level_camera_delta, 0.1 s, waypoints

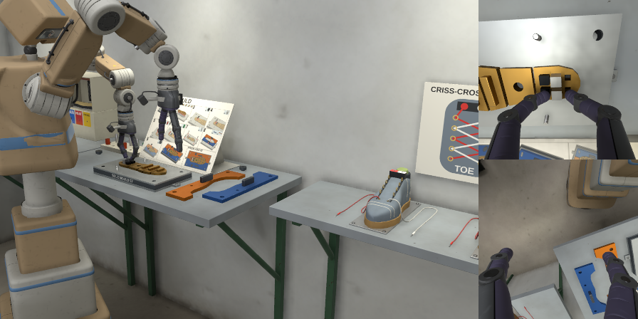R -196 338 1362, 0 100 0, -47 0 88, 126, tips 0 -74 146, 0 74 147. L -435 529 1880, 2 100 -1, -79 2 62, 21, tips 0 18 146, 0 -20 146. Base. Camera 593, 0 28 96, 100 0 0

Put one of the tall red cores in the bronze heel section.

R500500500500500500500 L500499500500500500506t500504500i500498500 B500500501
